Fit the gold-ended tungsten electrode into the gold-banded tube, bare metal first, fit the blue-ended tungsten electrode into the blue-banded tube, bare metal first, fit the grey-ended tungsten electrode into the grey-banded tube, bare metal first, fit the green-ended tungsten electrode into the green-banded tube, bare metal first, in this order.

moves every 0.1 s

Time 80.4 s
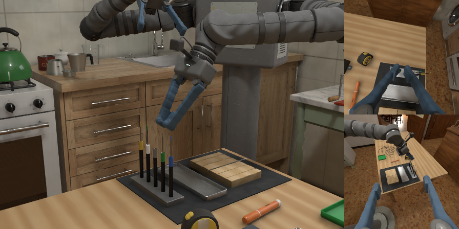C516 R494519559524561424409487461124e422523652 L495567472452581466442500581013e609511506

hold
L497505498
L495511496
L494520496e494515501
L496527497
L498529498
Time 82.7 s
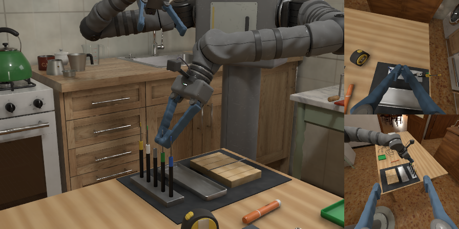C516 R494519559524561424409487461124e422523652 L494577470452581466442500581001e607518507

L500459500
L500447499
L500440500
L500436500
L498440502
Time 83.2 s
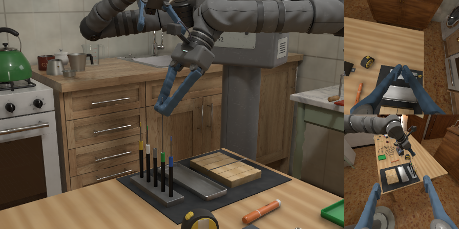C516 R494519559524561424409487461124e422523652 L494556470452581466442500581001e608507506

L491462512
L484487522
L484507523
L488514516
L495511507
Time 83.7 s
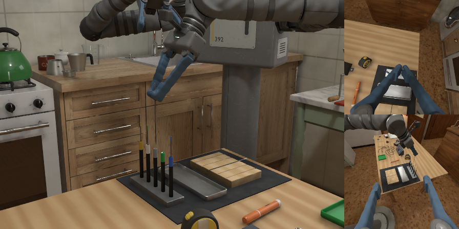C516 R494519559524561424409487461124e422523652 L489552476453581466442500581001e604502507

hold
hold
L500501501
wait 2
L500502501
L500504501
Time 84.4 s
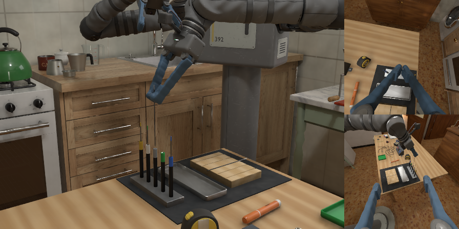C516 R494519559524561424409487461124e422523652 L489553477452581466442500581001e604503507

L500509501
L500514500
L500524500e501517499
L500534500
L500543500
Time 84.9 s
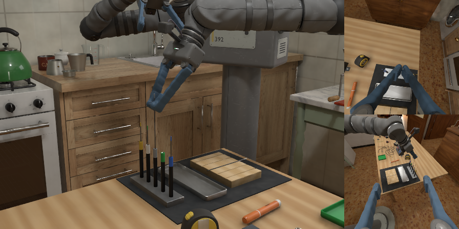C516 R494519559524561424409487461124e422523652 L489560477452581466442500581001e603507506

L500549500
L500548500
L500542500
L500531500
L500521500500500500510
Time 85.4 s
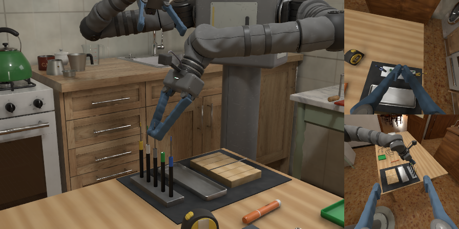C516 R494519559524561424409487461124e422523652 L489577477452581466442500581001e603516507

L500511500500500500507
L500506500
hold
hold
hold
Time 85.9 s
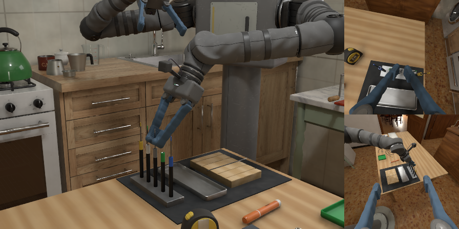C516 R494519559524561424409487461124e422523652 L489580477452581466442500581013e603518507

hold
hold
L501493501
L502484502
L504472504
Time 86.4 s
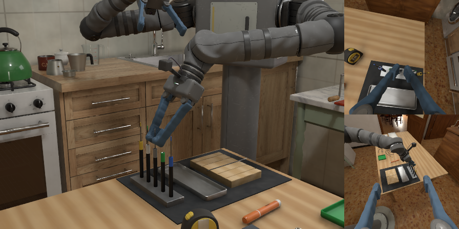C516 R494519559524561424409487461124e422523652 L489578477452581466442500581013e603517507

L503464507
L498465514
L491471519
L488485520
L488496516
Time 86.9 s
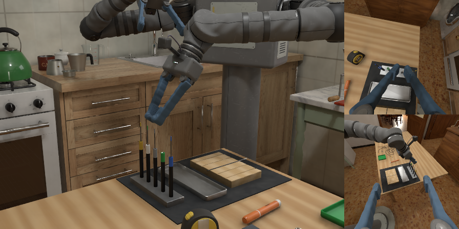C516 R494519559524561424409487461124e422523652 L488566482452581466442500581013e603510507

L492502510
hold
hold
hold
hold
L497505498
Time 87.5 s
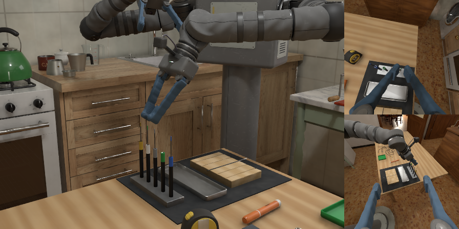C516 R494519559524561424409487461124e422523652 L486567485452581466442500581013e601510507

L494510497
L494520496
L495527497e495519502
L498530498
L499527499
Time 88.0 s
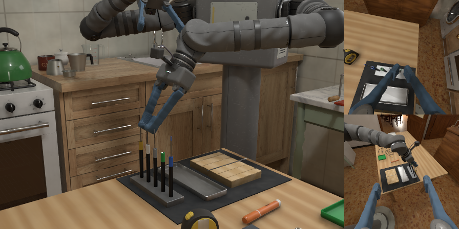C516 R494519559524561424409487461124e422523652 L484574484452581466442500581013e599515507

L500519500
L500512500
hold
hold
hold
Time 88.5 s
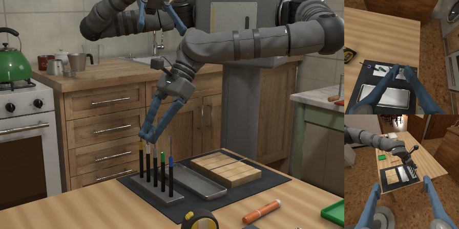C516 R494519559524561424409487461124e422523652 L484579484452581466442500581013e598518508

L500500500500500500487
hold
hold
hold
hold
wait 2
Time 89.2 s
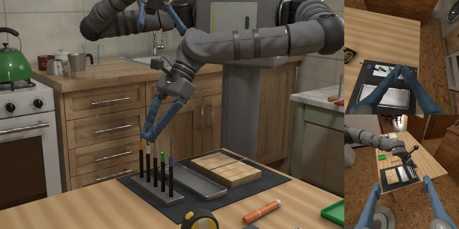C516 R494519559524561424409487461124e422523652 L484579484452581466442500581001e598518508

hold
L500493500
L500485500
L500471500
L500460500
L500448500
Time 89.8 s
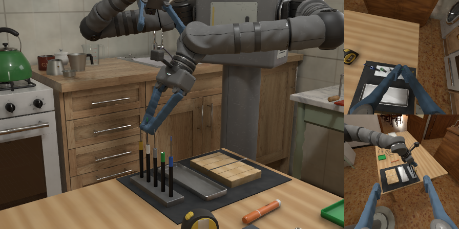C516 R494519559524561424409487461124e422523652 L484573484452581466442500581001e599514507

L500441500
L500438500
L503442498
L519458489e518480499
L536476478
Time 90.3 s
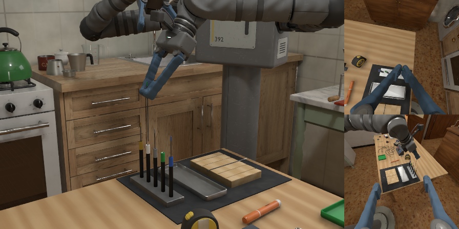C516 R494519559524561424409487461124e422523652 L485550483452581466442500581001e600501507

L537496468
L526510465
L510515471
L500514479
L498509488
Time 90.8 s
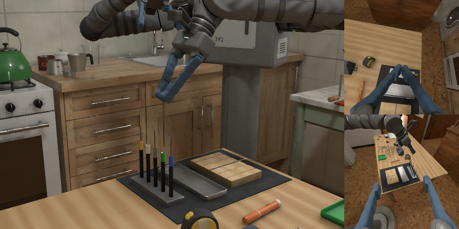C516 R494519559524561424409487461124e422523652 L494552472452581466442500581001e608503506

hold
hold
hold
hold
L499501500
L499503500
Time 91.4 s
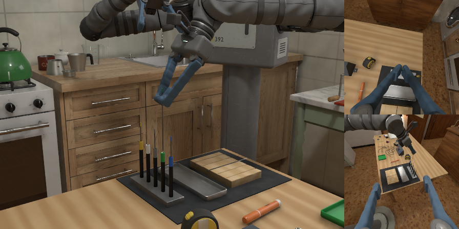C516 R494519559524561424409487461124e422523652 L494553470452581466442500581001e607504506

L499508500
L499514500
L500524500
L500534500
L500544500
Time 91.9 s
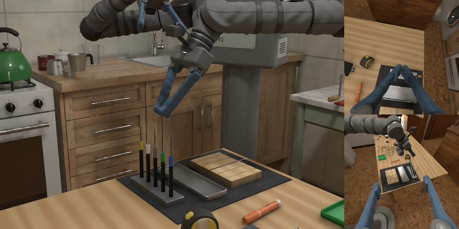C516 R494519559524561424409487461124e422523652 L493561470452581466442500581001e607507506

L500548500
L500547500
L500541500
L500531500
L500521500500500500510
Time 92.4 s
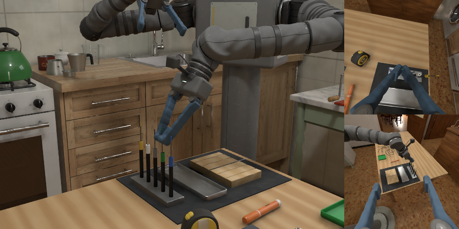C516 R494519559524561424409487461124e422523652 L493577470452581466442500581001e607516506

L500512500500500500507
hold
L500502500
hold
hold
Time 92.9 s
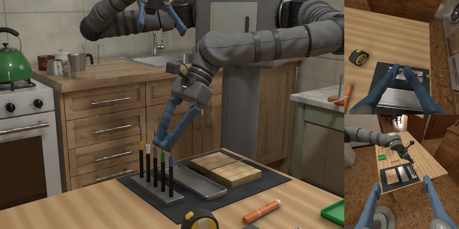C516 R494519559524561424409487461124e422523652 L493579470452581466442500581013e607518507

L501494501
L503486502
L506472504
L511461507e513482498
L518452512
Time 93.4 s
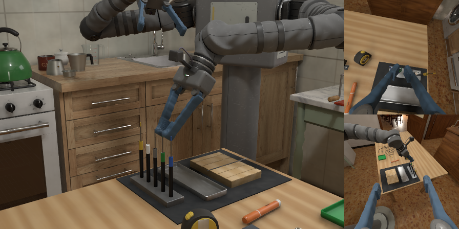C516 R494519559524561424409487461124e422523652 L495571471452581466442500581013e609514506

L524447517500500500540
L529448522500500500540
L532452524501500500540
L530462522501500499540
L525472518501500499518
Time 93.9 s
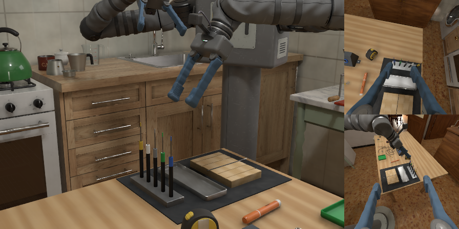C516 R494519559524561424409487461124e422523652 L506552479452581466442500581053e620504506

L516483512
L509492506
hold
hold
hold
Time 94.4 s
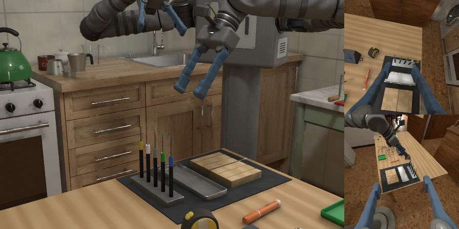C516 R494519559524561424409487461124e422523652 L510549482453581466442500581060e624502507

hold
hold
hold
hold
hold
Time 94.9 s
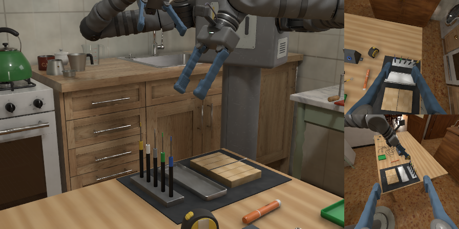C516 R494519559524561424409487461124e422523652 L510549482453581466442500581060e624502507

done
